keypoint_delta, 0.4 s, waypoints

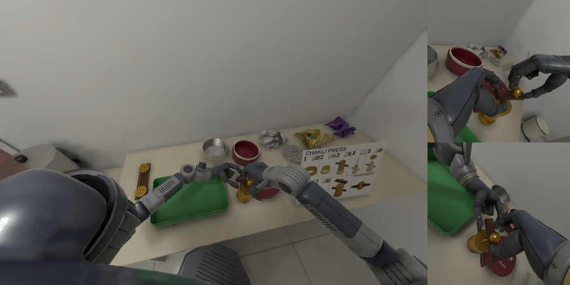R 158 574 280, 1 100 -1, -42 1 91, 40, tips 15 19 124, 24 74 125, 6 74 125, -10 40 66, -22 40 59. L 115 608 307, 83 30 -47, -49 0 -87, 39, tips 15 -20 124, 24 -74 125, 6 -74 125, -10 -40 66, -22 -39 60. Base. Head 20 49. Camera 760, 0 75 66, 100 0 0

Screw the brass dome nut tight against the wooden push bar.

R501500502534500531464499468t500500500i499500500m500500500r500500500l500500500 L500500500498500496502500504t500500500i500499500m500499500l500500500 B500500500
